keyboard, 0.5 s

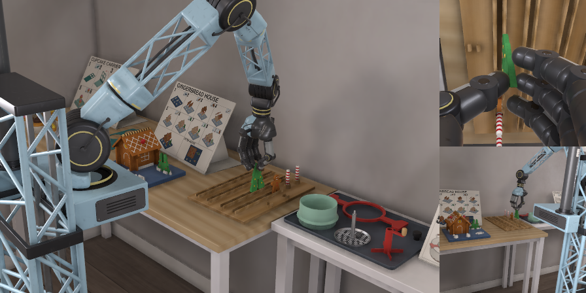R 130 757 1857, -5 100 6, -71 -8 70, 4, tips 0 -15 175, 30 8 177, 0 12 178, -30 4 177. Camera 908, 0 35 94, 100 -1 0

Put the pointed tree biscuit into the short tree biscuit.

> a90 r17 w62 i1 e1 j1 x4
